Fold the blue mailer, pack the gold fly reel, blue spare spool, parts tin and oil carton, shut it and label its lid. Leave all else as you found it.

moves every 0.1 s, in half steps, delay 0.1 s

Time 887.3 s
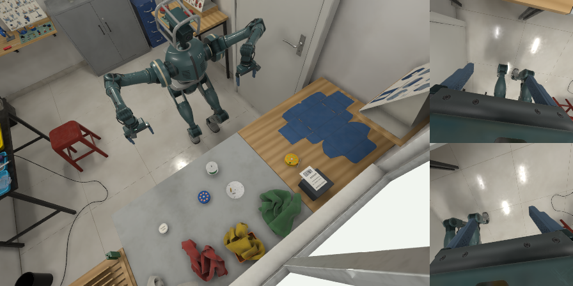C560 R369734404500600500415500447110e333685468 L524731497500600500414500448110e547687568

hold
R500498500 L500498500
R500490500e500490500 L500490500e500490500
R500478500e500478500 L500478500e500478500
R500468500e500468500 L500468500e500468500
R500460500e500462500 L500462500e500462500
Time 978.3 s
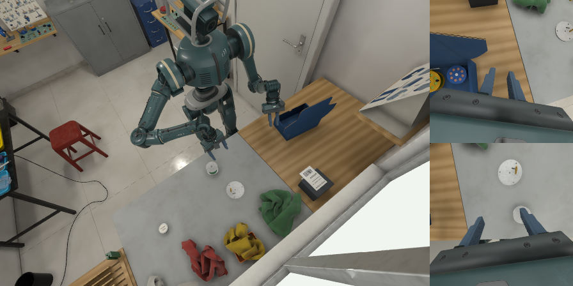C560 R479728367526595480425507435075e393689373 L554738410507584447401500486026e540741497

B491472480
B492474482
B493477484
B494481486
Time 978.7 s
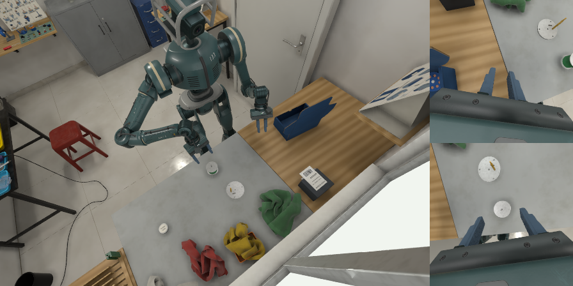C560 R459728363524595479421507439075e374689374 L537738402504584446400500492026e528741488

B495484489
B496487492
B498491494
B499495496
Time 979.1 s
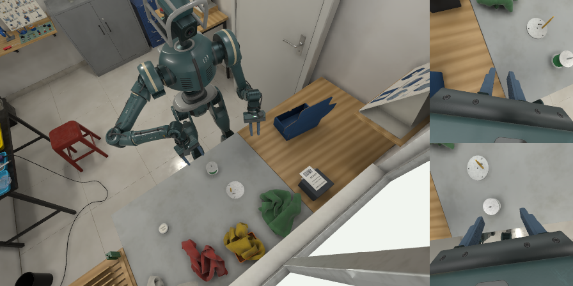C560 R449728361524595478419507442075e363689375 L527738398502584446400500495026e520741484

hold
B501497498
B503494495
B504489492
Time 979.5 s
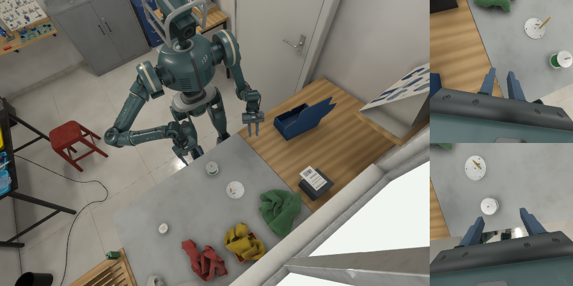C560 R447728360523595478418507442075e360689375 L526738396502584446400500496026e519741483

B505485490
B507481487
B508478484
B509475482
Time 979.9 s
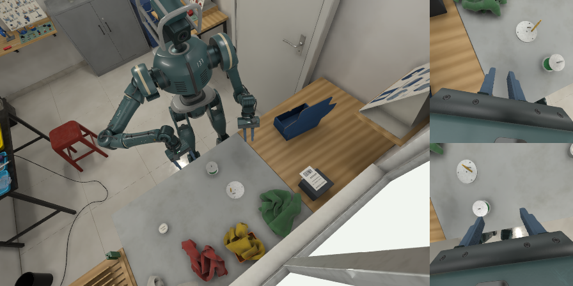C560 R438728355523595477417507445075e353689373 L518738388500584446400500500026e515741476

B510473480
B511470478
B512468477
B513465476
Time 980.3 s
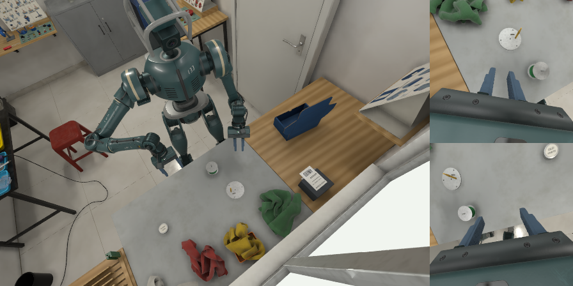C560 R421728346521595476413507451075e338689369 L503738374497584446400500506026e506741462

B513464474
B513463473
B514462472
B514461472
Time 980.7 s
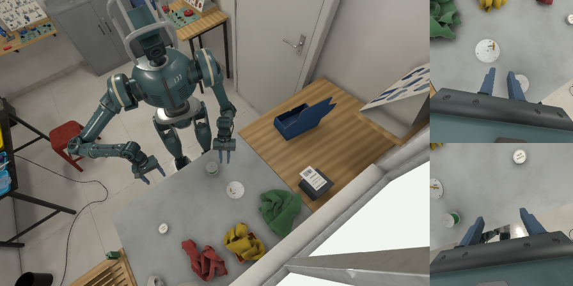C560 R399728335519595474410507458075e318689366 L482738357492584447401500514026e493741445

B514462473
B514463473
B513463473
B513464474
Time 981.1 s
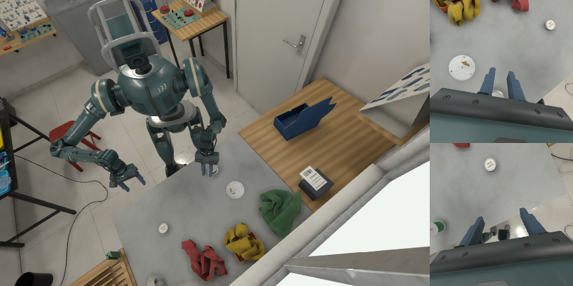C560 R374728327517595473406507466075e297689364 L460738341488584448403500523026e478741428

B512466476
B511469478
B511471479
B510474481
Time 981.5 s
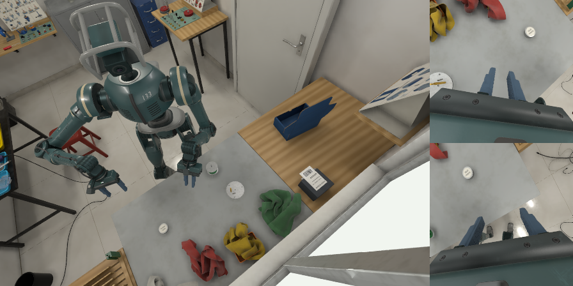C560 R353728321515595472404507473075e277689364 L439738329484584449404500530026e462741414

B509477483
B507480486
B506484488
B505487491
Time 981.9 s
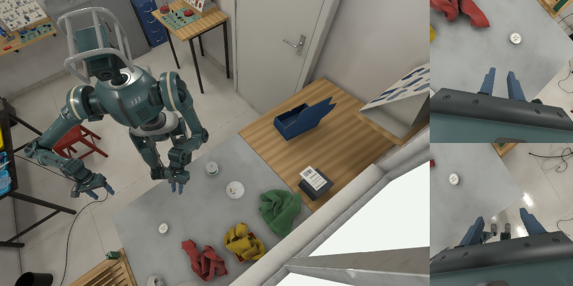C560 R338728318514595471403507477075e264689364 L424738321482584450406500534026e452741404

B504491493
B502495496
hold
hold
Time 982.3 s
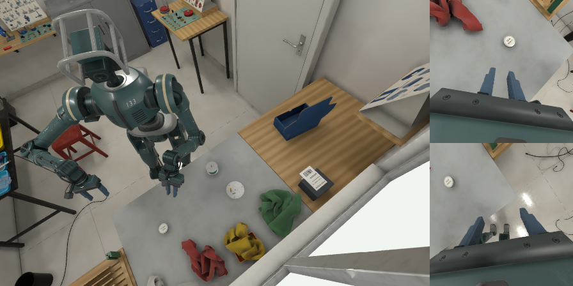C560 R333728317513595471402507479075e259689365 L419738319481584450407500536026e447741401

hold
hold
hold
R500508500e500508500 L500508500e500508500
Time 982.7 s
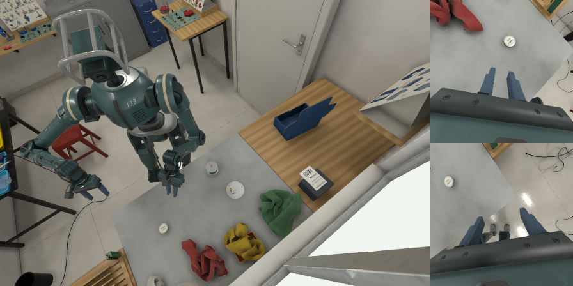C560 R333728317513595471402507479075e259689365 L419738319481584450407500536026e447741401

R500522500e500522500 L500522500e500522500
R500538500e500536500 L500538500e501536502
R500548500e499544503 L500548500e501542504
R500552500e499546503 L500552500e500544507
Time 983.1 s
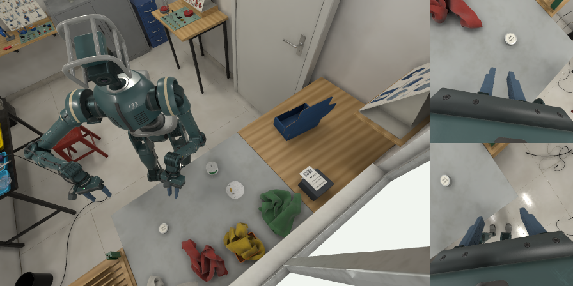C560 R333734317513595471402507479075e259694365 L419744319481584450407500536026e447745401

R500546500e500542500 L500546500e501542504
R500538500e500540500 L500538500e501540497
R500524500e501534497 L500524500e499536488
hold
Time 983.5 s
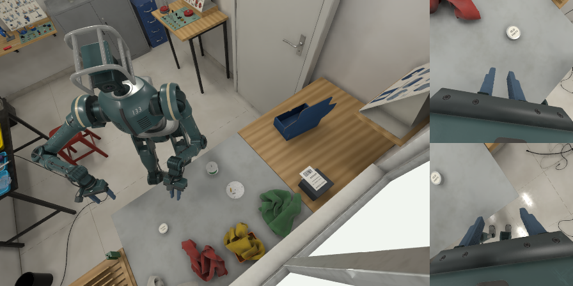C560 R333744317513595471402507479075e259703365 L419754319481584450407500536026e447754402

hold
hold
L500502500
hold
R515502494501498502500 L510500490500498500509
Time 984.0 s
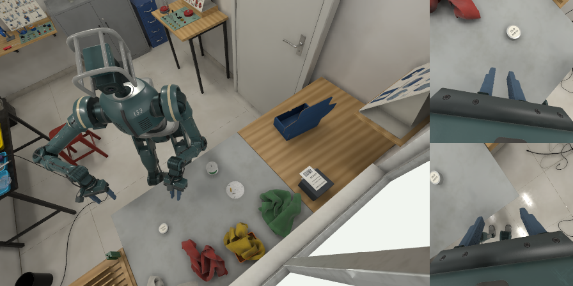C560 R333744317513595471402507479075e259705365 L419754319481584450407500536026e447757401

R555506477504494502500 L538500464500496500500
R588512459505492504500 L561502441500494500517
R602512455505490504500 L570502433500494500500
R599510457505490504500 L569500434500494500509
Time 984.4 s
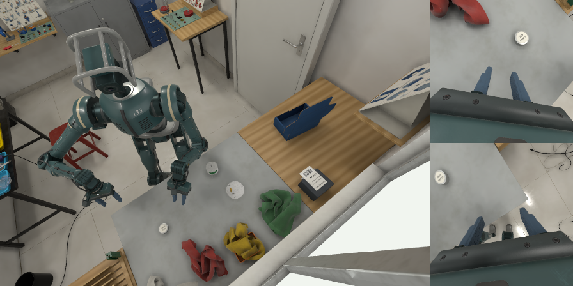C560 R343745312512596473403506476075e269709355 L427754312482584449406500533043e450755396

R597510458505490504500 L566498438500494500500
R599512457506490505500 L567502435500494500507
R599512457503490505500 L563510433
R599510457503490505500 L556518430
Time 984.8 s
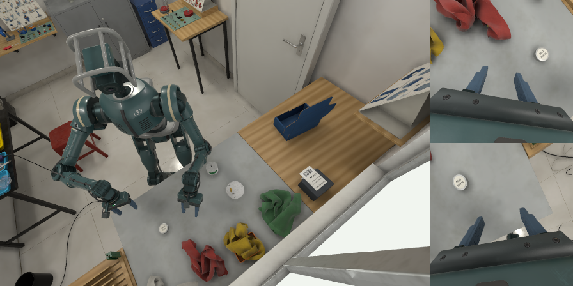C560 R365747302510597479405503469075e291711342 L441755297484585449404499529058e455750387

R597510458505490504500 L545530428496502501500
R599512457505490504500 L535542427494506502500
R598512455505490504500 L529550429493508500500
R587524460504490502500 L523544441493508500500
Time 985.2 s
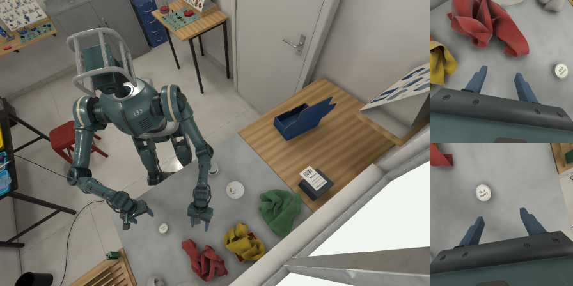C560 R387750293508598483408501462075e316708336 L452761281482584448405499531058e458745379

R561554473501494502500 L510524469
R535566484
R513540494500498500500
hold
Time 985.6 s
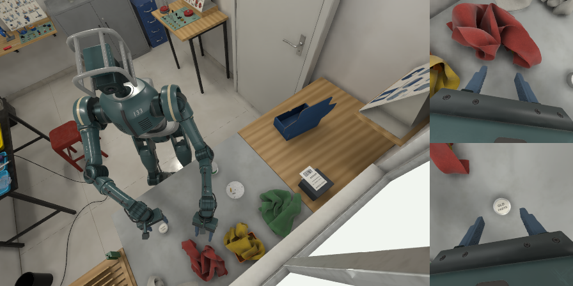C560 R401759286506599486410500457075e337707338 L455767273480582446406500534058e458742375

hold
R498538497499500498497e499510503 L497496488503514498493
R497570495500500500488 L494490477506528498484
R498568497 L495488475508530497500
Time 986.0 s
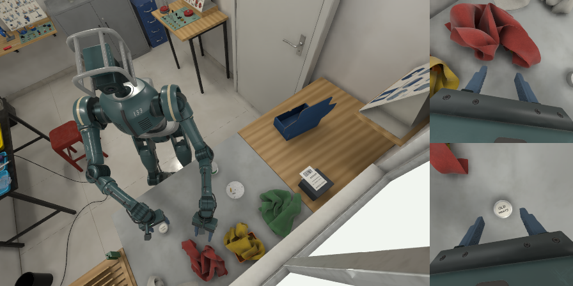C560 R401764286507599486410500456075e337708338 L454767272479583448408500538058e458741373

R500548500500500500473 L493488476507530495485
R498524501 L493488476507530495500
R498508501 L494490477505528497500
L495492486503518498500
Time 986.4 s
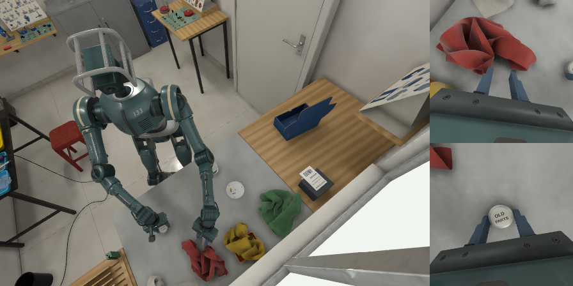C560 R401774285507599487410500457048e340712341 L453764267470586458419500559034e459731363

hold
hold
R500502500
hold
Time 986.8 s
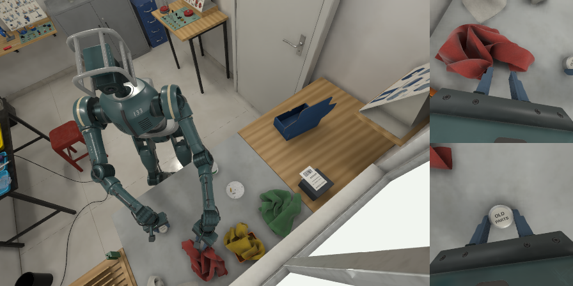C560 R401774285507599486410500457047e340712341 L452763265468587462424500565034e459727359

hold
L502500499
hold
L502500499
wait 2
R500478500 L496504498490500510466
R499454498 L492508496479500519500
R497442499 L492510496476502521500
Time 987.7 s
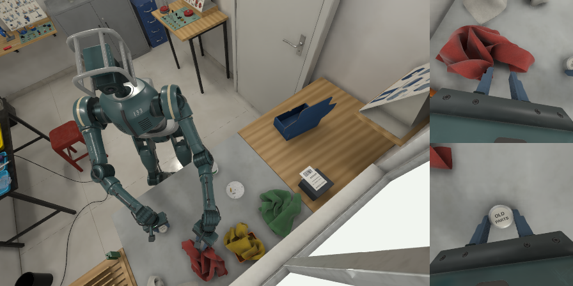C560 R401773285507599486410500457047e339711340 L452763265465584459424500565030e459728360

R494442502 L491510494475504520500
R486446507 L485512489475504520500
R479450512 L477512484477504520500
R474454515500500500500e458488488 L468512478481506518500
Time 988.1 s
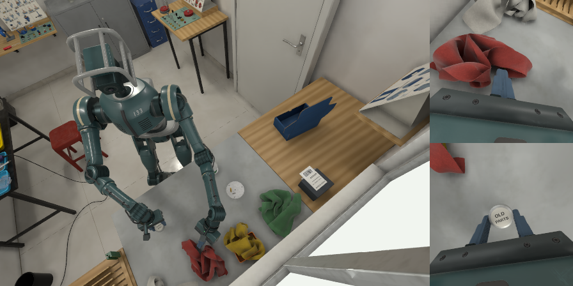C560 R399760286507599486410500457047e334708338 L450766263452569446425500566000e458734365

R471456518e454488490 L463512474485508513500
R470458520500500500500e456490492 L462510473493508507500
R470458520 L463510474497506502500
R469458519 L474512484
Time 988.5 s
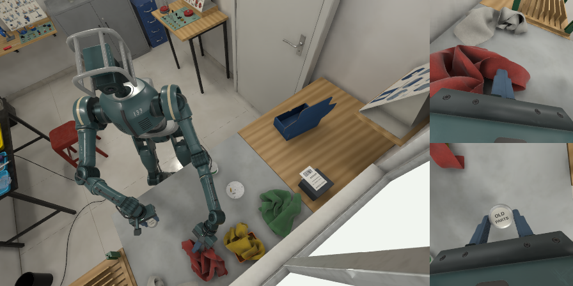C560 R393751290507599486410500457047e324706335 L442768258442558442429500570000e454732362

R472460516 L487516492
R483474511 L497514495
L499512498
L500508500
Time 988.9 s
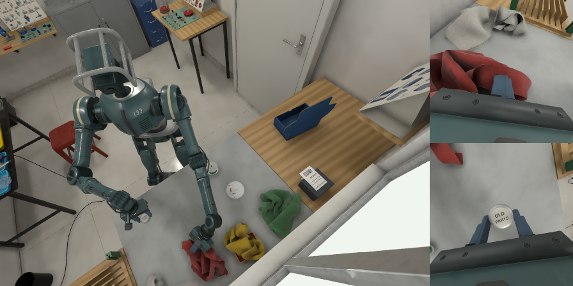C560 R387743294507599486410500457047e318704334 L438771255442557442430500571000e452730359

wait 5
R502502499
hold
hold
hold
L512508507507496495500
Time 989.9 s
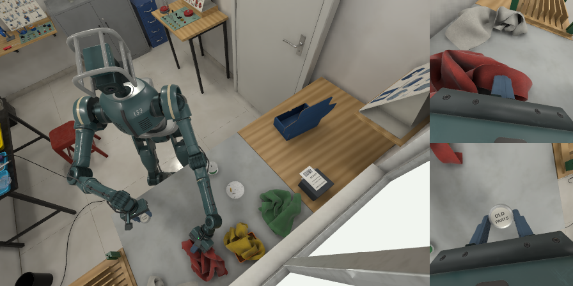C560 R388743294507599486410500457047e318704334 L438771255442557442430501571000e452730359

L522508511512492492500
L531508517515488487500
L535508520517484486500
L530508519517484489500
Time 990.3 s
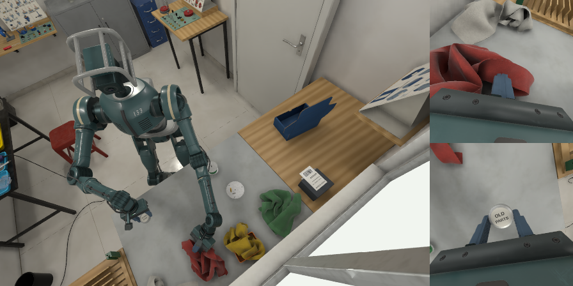C560 R388743294507599486410500457047e318704335 L443771257448563443426500567000e454732361

L526508516515484490500
L523504516512486489500
L523500516512486489500
L527500522517482489500
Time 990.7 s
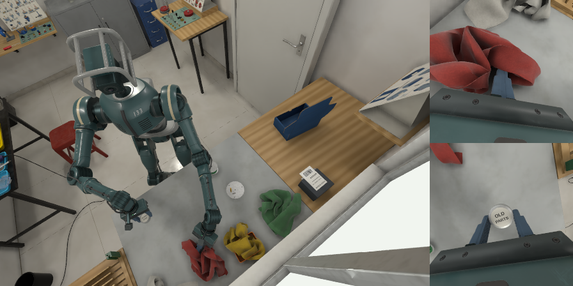C560 R388743294507599486410500457047e318704334 L449773260460573445418500558000e456735365

L530502533521480488500
L523502540523484487500
L510502546525490488500
L496502551525498488500
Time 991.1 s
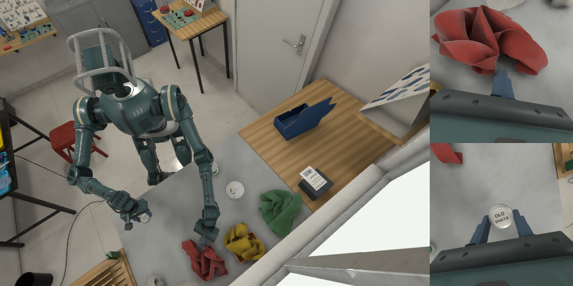C560 R388743294507599486410500457047e318704334 L454773267475584452412500547000e458736367

L484502555525506488500e496508508
L474502554524512489500
L471502549519516489500
L479502536516516492500
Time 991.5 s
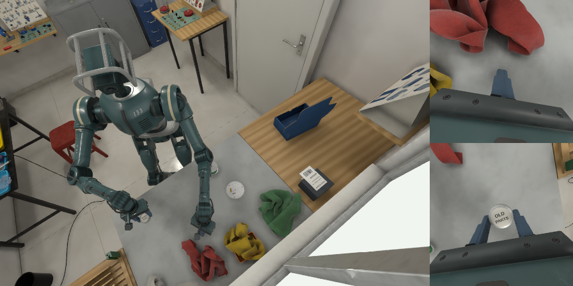C560 R388743294507599486410500457047e318704334 L451773279482593468413500549000e458738369

L487500521511512495510
L493486507507510495500
L496474501505510497525
L502476499503514498500
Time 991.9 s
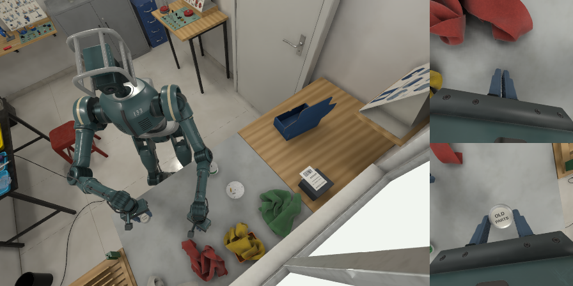C560 R388743294507599486410500457047e318704334 L448772284485596478418500557009e458738369

L504484499503516498522
L503488498503518498500
L503488498503518498521
L505488497503518498500
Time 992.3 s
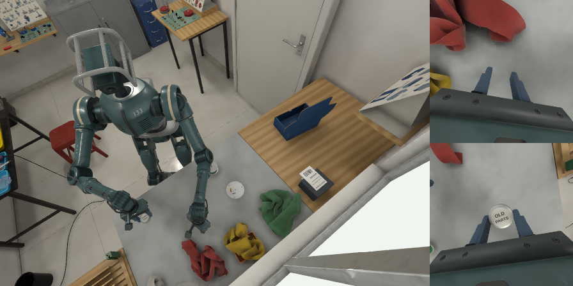C560 R388743294507599486410500457047e318704334 L449768284484597482425500567040e459734366

L505490497502518496521
L505488497502518496500
L504488499505518497522
L506488498505518497500
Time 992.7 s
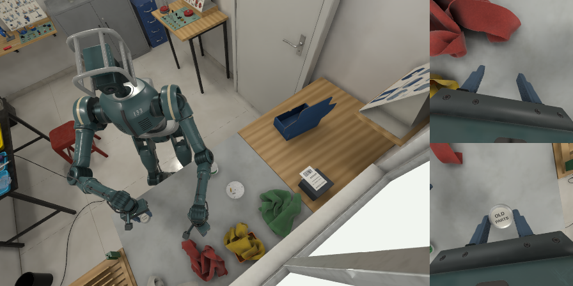C560 R388743294507599486410500457047e318704334 L450766283485598486435501576070e460731363

L505490497502518496522
L506488498502518496500
L504488499503516498500
L502492499502510499500
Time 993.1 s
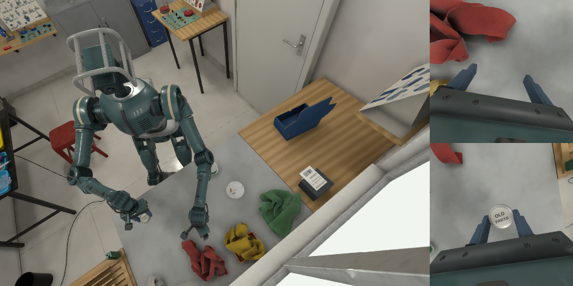C560 R388743294507599486410500457047e318704334 L451763283486599491447500585100e461727360

hold
hold
R483500507499504498500 L493502497495486503495
R466500514498506497500 L485506496490472507490
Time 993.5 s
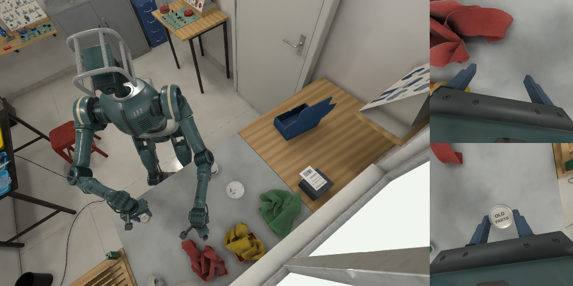C560 R388743294507599486410500457047e318704334 L451762283486599493451500587100e461726360

R458500517497506495500 L481506496490466510500
R460498515496506498500 L481506496488466511496
R461500517496506498500 L482506495487466509500
R461500517498506497500 L482506495488466508495
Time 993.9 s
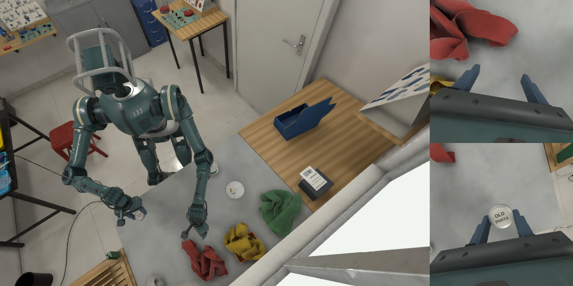C560 R380743297508598483408501461047e308707336 L447763282483597481432502573086e459732364

R460500515498508497500 L482504495490468510500
R460500515498508497500 L482506495490468510495
R462500516496506498500e454502514 L485506496490468510500
R462500516496506498500e455502516 L484506494488468508495
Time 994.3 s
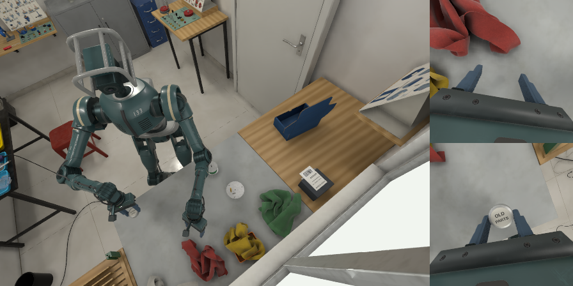C560 R371743301510597480406503466047e298709339 L444764281483593469415502553076e456738369

R461502517498506497500e455504519 L484508491486466507500
R460502515498506497500 L487510487485468506496
R460500515496506498500 L490514485484468501500
R462500516496506498500 L490516482483468500496
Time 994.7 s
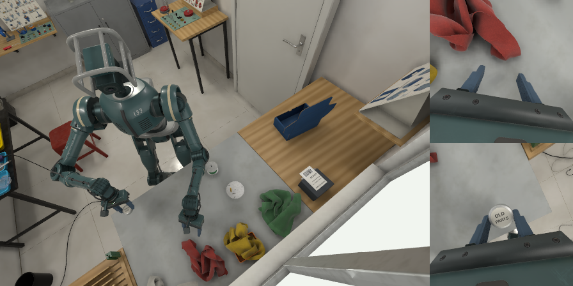C560 R362743304512597477405504470047e288710343 L440766279487589456405501530067e452744373

R461500517498508497500 L490516482483468500500
R460500515498508497500 L490516482483470500496
R460500515496506498500 L492518484483468500500
R460500515496506498500 L492516484483468500495
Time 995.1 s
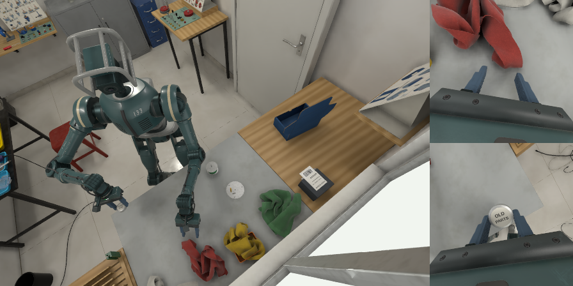C560 R354744308513596474403506475047e278710349 L438769275499582443400503506059e445748377

R461500517496506498500 L492516484480468499500
R461500517496506498500 L492516484480468499496
R460500515498506497500 L492516484483468500500
R461500514498506497500 L493514486484472499500
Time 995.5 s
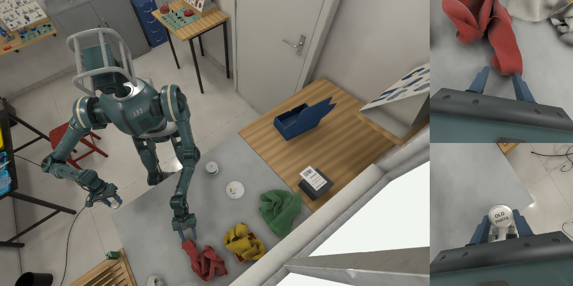C560 R345744312513594470402507479047e269710355 L436773271514574434402502481050e437750380

R477500509 L496508491490482500500
hold
R502500499500500500500
hold
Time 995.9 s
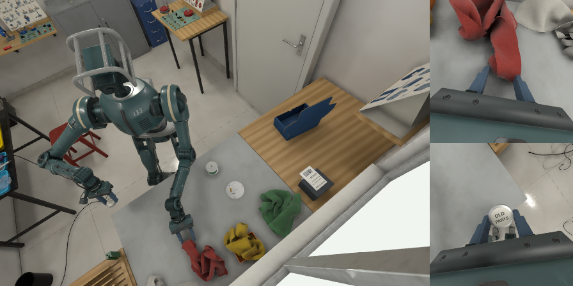C560 R340744314514594469402508482047e264709360 L435775269524569431406500467050e432751380

L499500498500500500504
L505500487
L510502472
L512502468
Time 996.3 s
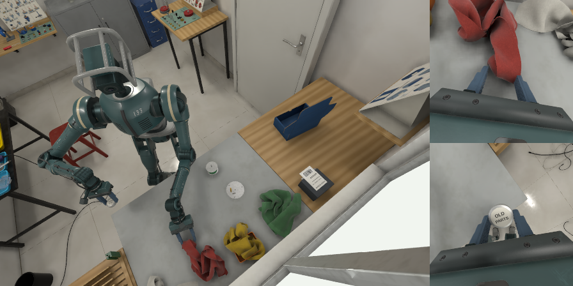C560 R340744314514594469402508482047e264709360 L436775268524568431406500467054e432750379

L511500470
L508500483
hold
hold
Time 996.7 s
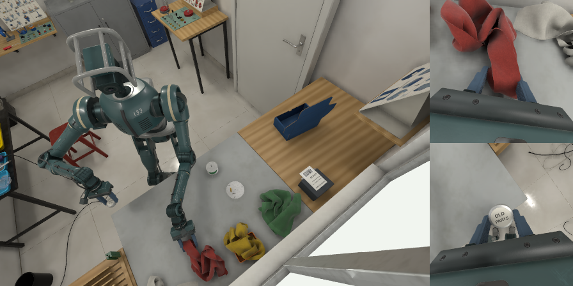C560 R340744314514594469402508482047e264709360 L438775262524569431406500467054e433747374

hold
L505500487500500500497
L511500473500500500490
L510500472
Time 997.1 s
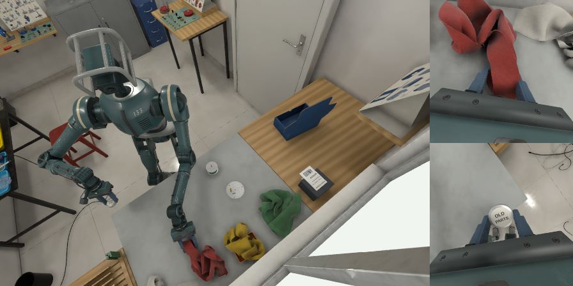C560 R340744314514594469402508482047e264709360 L439775260524568431406500467047e433746373

L505500479
L503500491
hold
hold
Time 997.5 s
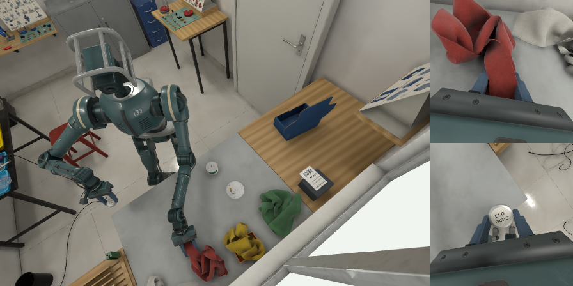C560 R340744314514594469402508482047e264709360 L440775256524569431406500467044e433743369

L500500500500500500474
hold
hold
hold
hold
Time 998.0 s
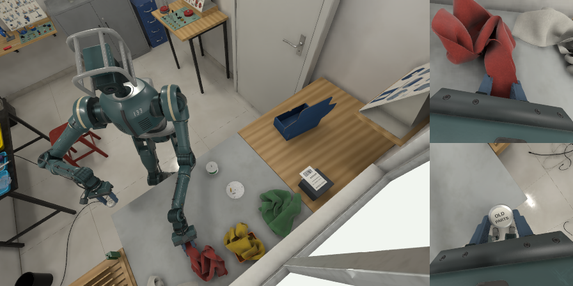C560 R340744314514594469402508482047e264709360 L440775256524569431406500467027e433743369

hold
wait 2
L494498516
L488498535
L480498555
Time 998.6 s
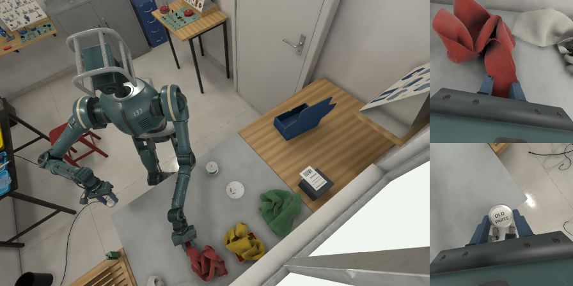C560 R340744314514594469402508482047e264709360 L439775258524569431406500467027e433744370

L474498569
L473502574
L477502566
L484502547
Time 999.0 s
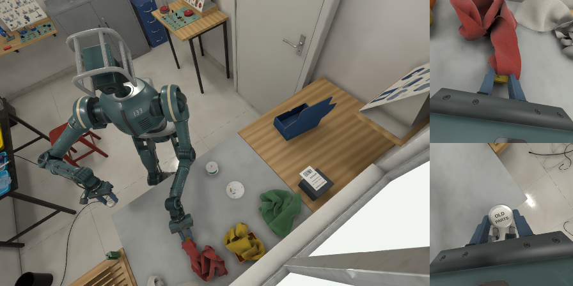C560 R340744314514594469402509482047e264709360 L434775272524569431406500467027e431752383

L491502526502500499513
L497502509506500501500
L499502503512500504500
L501502497522500507500
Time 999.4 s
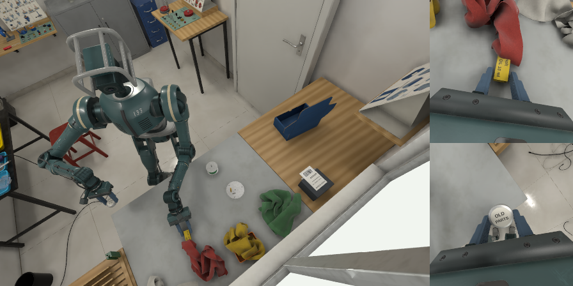C560 R340744314514594469402508482047e264709360 L432775279524570432406500467040e430754388

L501502497531500513500
L501502497536500514500
L502502496536500514500
L502502496535500512500
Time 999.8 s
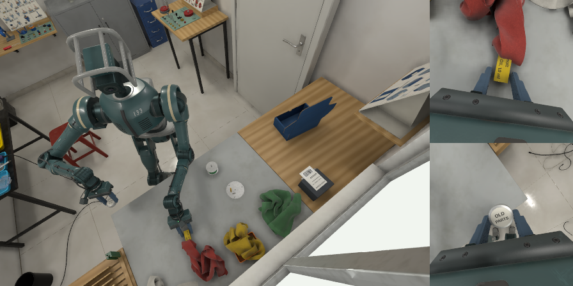C560 R340744314514594469402508482047e264709360 L432776278518584449406500467040e429750379

L501502497535500512500
L501500497535500512500
L501498497534500511500
L500498500522500507500
